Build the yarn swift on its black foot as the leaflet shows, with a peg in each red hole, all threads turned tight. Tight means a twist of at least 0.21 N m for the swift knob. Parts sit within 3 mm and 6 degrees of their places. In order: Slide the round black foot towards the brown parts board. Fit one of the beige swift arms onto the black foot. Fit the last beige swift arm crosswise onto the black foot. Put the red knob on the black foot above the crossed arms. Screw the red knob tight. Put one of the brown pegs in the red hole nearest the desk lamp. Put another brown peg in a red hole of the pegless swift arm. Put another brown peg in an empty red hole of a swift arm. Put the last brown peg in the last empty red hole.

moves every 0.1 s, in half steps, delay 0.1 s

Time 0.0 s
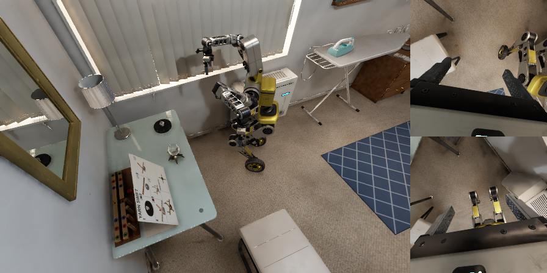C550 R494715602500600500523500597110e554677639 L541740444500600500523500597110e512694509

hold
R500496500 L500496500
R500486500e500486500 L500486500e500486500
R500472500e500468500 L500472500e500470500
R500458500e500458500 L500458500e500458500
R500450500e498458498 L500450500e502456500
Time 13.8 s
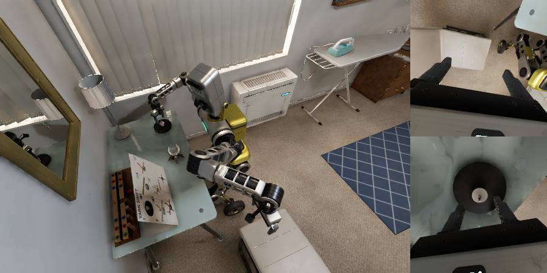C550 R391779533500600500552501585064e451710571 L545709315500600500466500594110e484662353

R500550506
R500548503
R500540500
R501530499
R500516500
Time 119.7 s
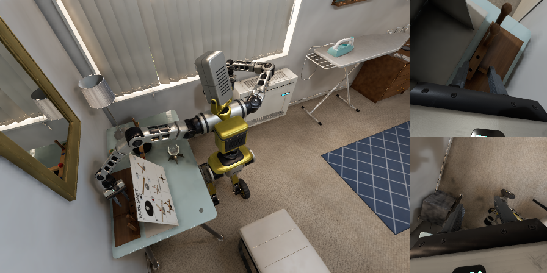C550 R533752588500600500589500455064e596691552 L368772357531587462422500437040e403681405

L525506446
L511504475
hold
L500498500
hold
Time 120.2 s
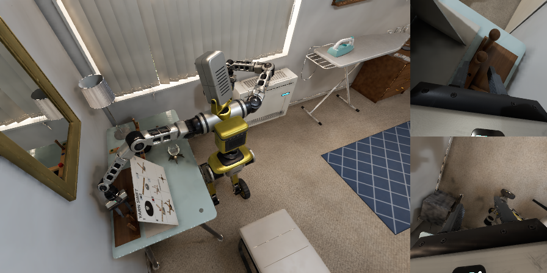C550 R533752588500600500589500455064e596691552 L374773345531587461422500438040e404684402

hold
L506518492
L512538483
L512546480
L513540481
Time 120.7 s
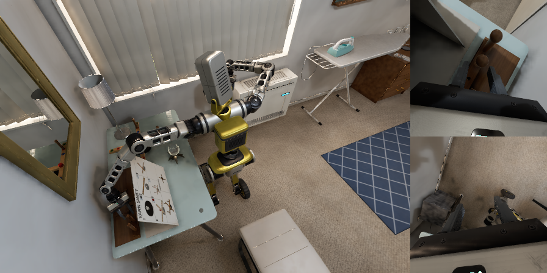C550 R533752588500600500589500455064e596691552 L376778342531587461422500437040e403687401

L513532484
L510524490
L503514495
hold
hold
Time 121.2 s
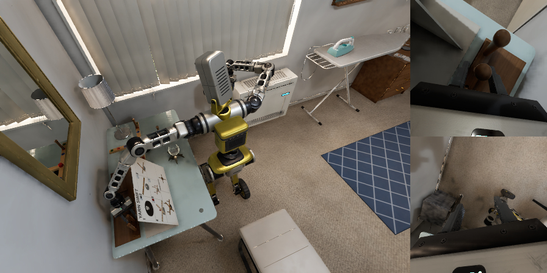C550 R533752588500600500589500455064e596691552 L378785339531587461422500438040e402693400

hold
L500500500498500501460
hold
hold
hold
L502482499
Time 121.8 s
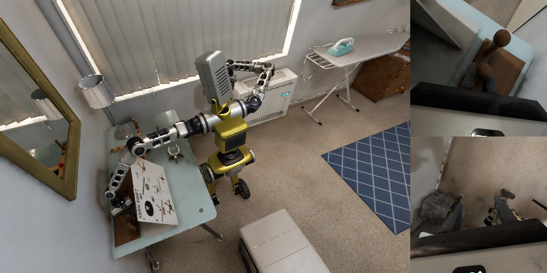C550 R533752588500600500589500455064e596691552 L378785340531587461422499438015e402693400

L502452499
L489436515500508500500
L468444539502520499500
L452454558502528499500
L445454566500532500500
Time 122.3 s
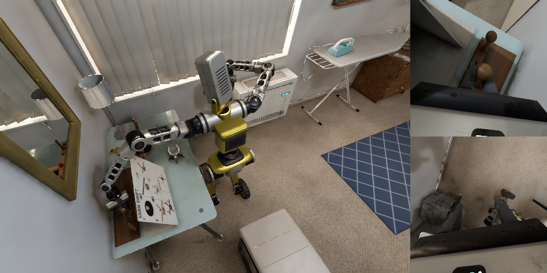C550 R533752588500600500589500455064e596691552 L373773345527587458416500446015e404683402

L443452570500534500500
L444456577500532500500
L445464581500532500500
L447472587502534499500
L450480590502534499500
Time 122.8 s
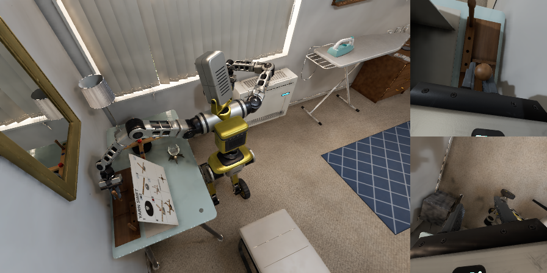C550 R533752588500600500589500455064e596691552 L358761366512586451403500475015e406671410

L452488593500534500500
L452494596500532500500
L453500598500532500500
L456502598501534502500
L458504597503534500500
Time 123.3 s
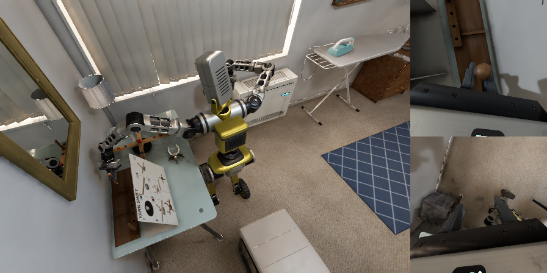C550 R533752588500600500589500455064e596691552 L345759392497586449400500507015e404667419

L459504598502534499500
L463506600500534500500e485506535
L464508602500534500500
L469508603500534500500
L470512602501534502500
